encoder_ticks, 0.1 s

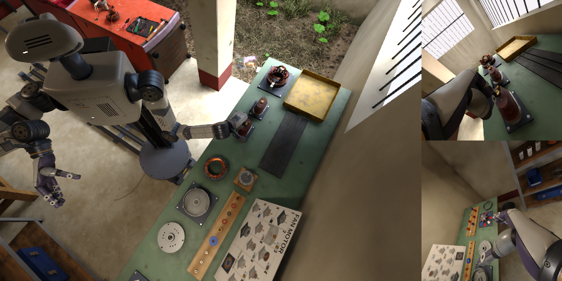R joints 93 41 -70 144 -128 98 -7, 455 -53 446, 53 73 -43, 66 -67 -33, 96, tips 15 -12 123, 21 106 124, 4 106 125, -13 107 122, -28 104 102. L joints 6 -2 66 123 -54 -89 54, 114 628 137, -17 29 -94, 69 -64 -33, 0, tips 22 -45 81, 17 -48 125, 6 -43 75, -10 -41 66, -22 -39 60. Torso joints 764. Base. Camera 590 453 1082, -39 -1 -92, 8 100 -5
3112,2513,1247,3685,586,3167,1965,96,15,-12,123,21,106,124,4,106,125,-13,107,122,-28,104,102,2114,2029,2801,3444,1429,1037,2658,0,22,-45,81,17,-48,125,6,-43,75,-10,-41,66,-22,-39,60,764,0,0,2048

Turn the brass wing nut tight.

3112,2513,1248,3684,588,3166,1964,96,15,-12,123,21,106,124,4,106,125,-13,107,122,-28,104,102,2088,2024,2790,3432,1441,1037,2691,0,22,-45,81,17,-48,125,6,-43,74,-10,-41,66,-22,-39,60,763,0,0,2048
